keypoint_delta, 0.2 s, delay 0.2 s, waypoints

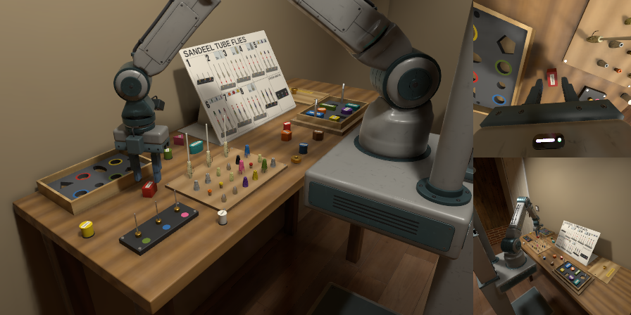R -218 431 759, -1 100 0, 98 1 -21, 38. Base. Camera 480, -1 46 89, 100 3 0

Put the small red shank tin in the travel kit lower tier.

R501515500 B499500501
